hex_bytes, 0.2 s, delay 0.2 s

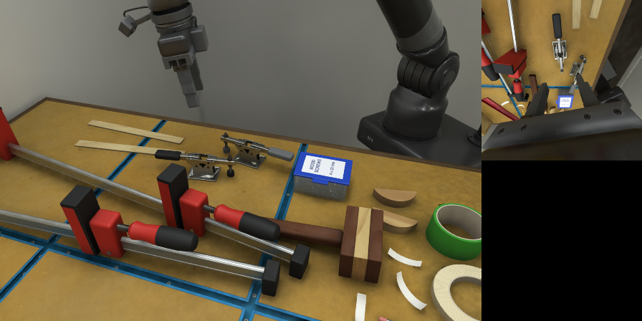R -93 311 604, 16 99 -1, 1 1 100, 55. Camera 511, -2 62 79, 100 2 0

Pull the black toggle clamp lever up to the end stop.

9B38278E78077C28BA7FC
